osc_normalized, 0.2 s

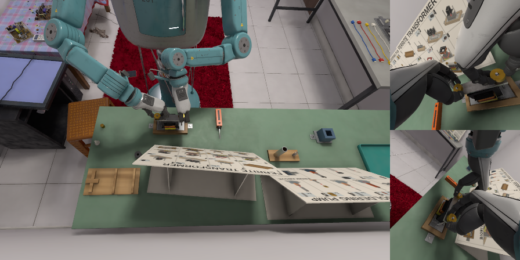R 497 -16 900, 0 -1 -100, 11 99 -1, 17, tips 15 30 124, 24 62 125, 6 63 125. L 497 79 900, 0 0 -100, -94 -35 0, 16, tips 16 -31 124, 24 -63 124, 6 -63 124. Base. Camera 868 86 1558, -42 6 -90, 3 100 6

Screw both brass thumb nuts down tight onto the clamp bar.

[0.001, -0.002, 0.001, -0.001, -0.002, -0.621, 0.95, -0.002, -0.008, 0.011, 0.006, 0.009, 0.006, -0.004, 0.006, 0.006, 0.003, 0.000, 0.001, 0.004, 0.003, -0.617, 0.98, 0.001, -0.026, -0.013, 0.001, 0.018, 0.000, -0.001, 0.012, -0.006, 0.000, 0.000, 0.000]
